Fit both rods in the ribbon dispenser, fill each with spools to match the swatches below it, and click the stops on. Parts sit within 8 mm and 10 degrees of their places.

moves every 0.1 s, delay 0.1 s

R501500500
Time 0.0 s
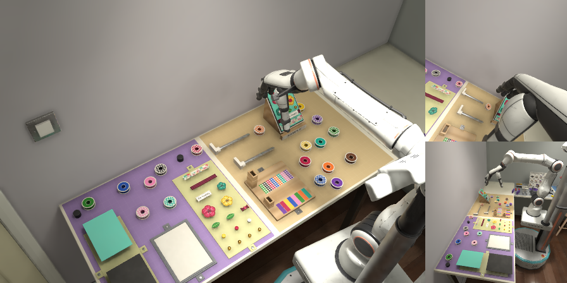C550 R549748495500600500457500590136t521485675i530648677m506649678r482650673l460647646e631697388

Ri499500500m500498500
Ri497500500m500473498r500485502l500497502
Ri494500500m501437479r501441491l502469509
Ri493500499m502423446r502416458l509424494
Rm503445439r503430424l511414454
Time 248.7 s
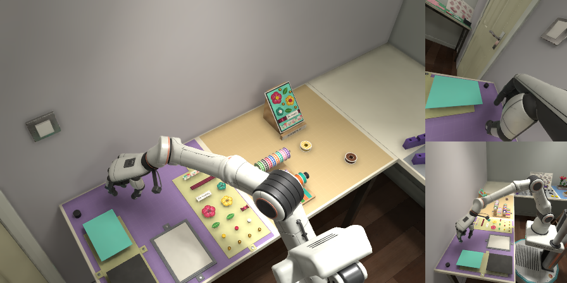C550 R418807452485599503401485507027t521533677i521600679m509561605r486557593l470555585e538714392

R445509487509496496500
R445511487509495496500
R447512488509495497500
R451512488509495497500
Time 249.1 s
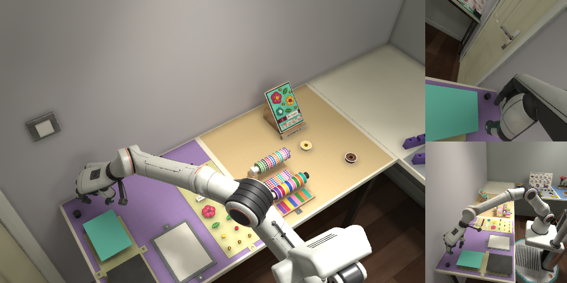C550 R395811448493599514400493499027t521533677i521600679m509561605r486557593l470555585e521726394

R455512488509495497500
R465511491508496497500
R478507495506497498500
R489503498504498500500
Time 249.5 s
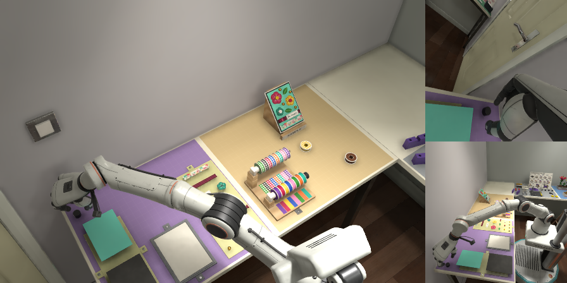C550 R378816445498597525400500492027t521533677i521600679m509561605r486557593l470555585e506742393

hold
hold
hold
hold
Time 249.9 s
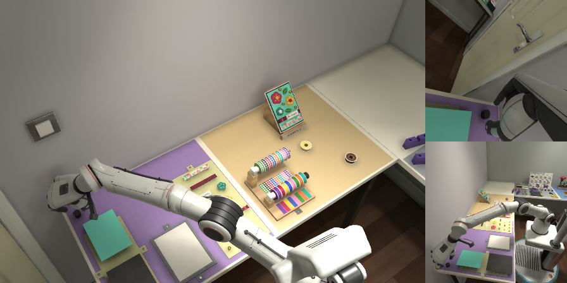C550 R376817445497596528400500490027t521533677i521600679m509561605r486557593l470555585e504745393

hold
hold
R503499501
hold
hold
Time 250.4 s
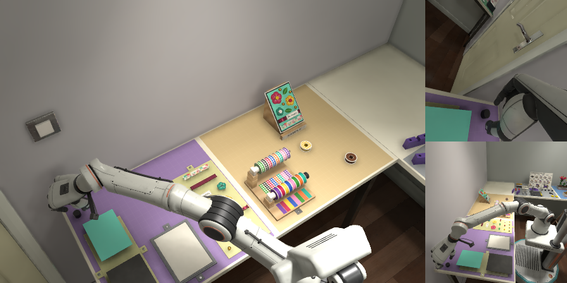C550 R376817445497596528400500490027t521533677i521600679m509561605r486557593l470555585e504745393

hold
R501505499
R500511500t500505499i500495499
R500515500t500507499i500493499
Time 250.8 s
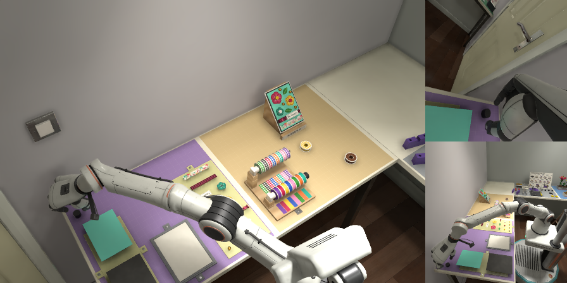C550 R376819445497596528400500490027t521533677i521600679m509561605r486557593l470555585e504745393

R501514500
R502511499i500495500
R501508500t501503500i500496500
Ri500496500
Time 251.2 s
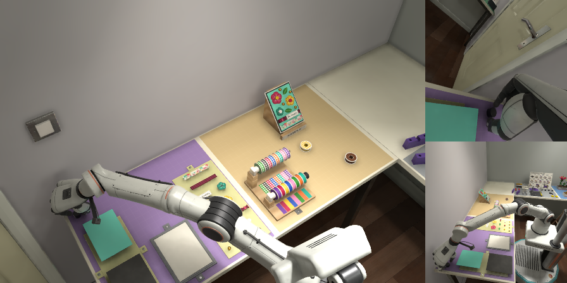C550 R376825445497596528400500490017t521539676i522593678m509561605r486557593l470555585e503747394

Rt500503500i500496500
Rt500503500i500496500
R502499499t500503500i500496500
Rt500503500i500495500
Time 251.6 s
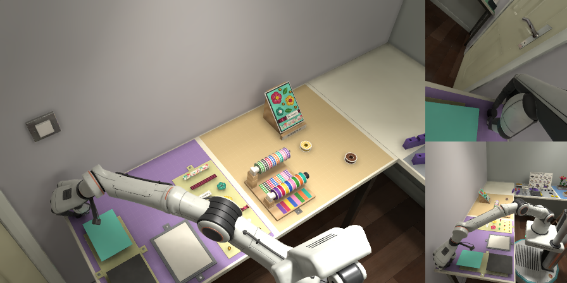C550 R376825445497596528400500490011t521543676i522589678m509562605r486557593l470555585e503747394

Rt500501500i500498500
Rt500506498i501493498m500500498r500500498l500501498
Rt501512497i502489496m500499495r500500496l501500496
R501498500t501513496i502488496r500500496l501501496
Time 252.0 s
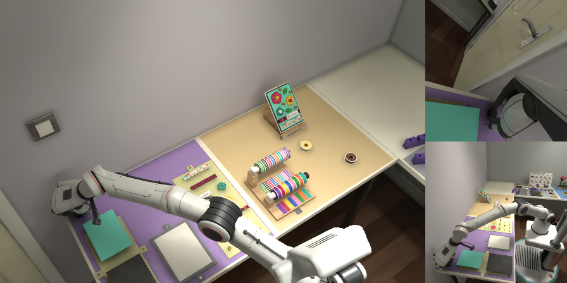C550 R376825445497596528400500490009t521543676i522586678m509562604r486557592l470556584e503747394

R501493500t501514496i502488496m500500495r500500496l501501496
R503486501m500500495r500500496l501501496
R516481505497502502500t501513497r500500496
R530479510493504503500m500500496r500501496l500501497
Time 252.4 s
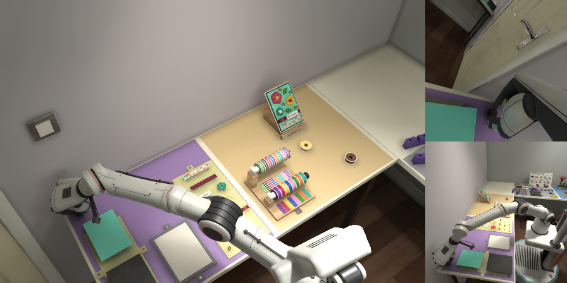C550 R377822445497596527400500491008t521545676i522586678m509561598r486557587l471557578e504746394

R542477515491505504500m500500496r499501496l500500497
R548478517490506504500m500500496r499501496l500501497
R552480518489506504500m500500496r499501497l500501497
R552483518489506504500
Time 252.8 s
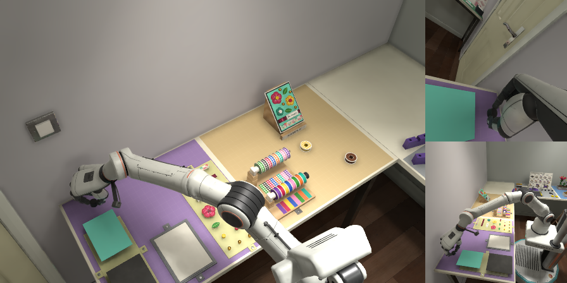C550 R395813451492599515400492499008t521544676i522586678m510561593r486558582l470558575e517731395

R553485518489506504500m500501497r500502498l500501498
R554485518489506504500
R554486518489505504500m500502498r500502499
R554488518489505503500
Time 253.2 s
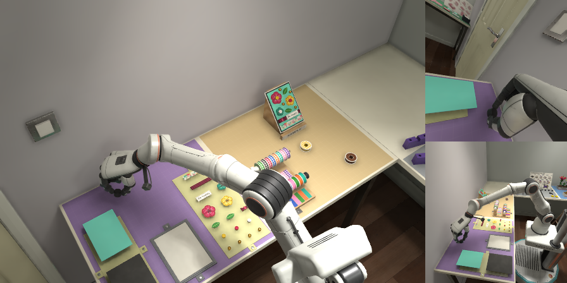C550 R417807458485599501402485510009t521544676i522586678m510563589r486560580l469559572e532719396

R555489518489506503500
R555489518489506504500
R555488518489505504500
R554489517489505503500
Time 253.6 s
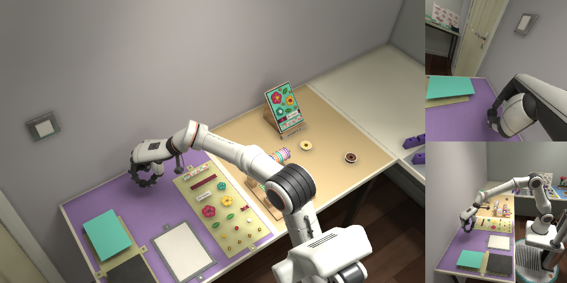C550 R439802465477596488404479521009t521544676i522586678m510564589r486560580l469559572e546713396

R555489517489505503500
R555490517489505504500
R555490518489506504500
R555490518489506504500
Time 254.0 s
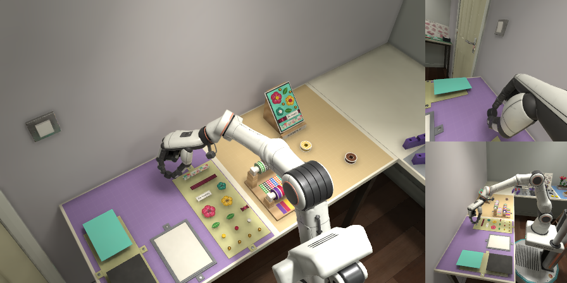C550 R462798471468592476408477532009t521544676i522586678m510564589r486560580l469559572e556710396

R555490517489505504500
R555491517489505504500
R555492516489505504500
R555492516489505504500
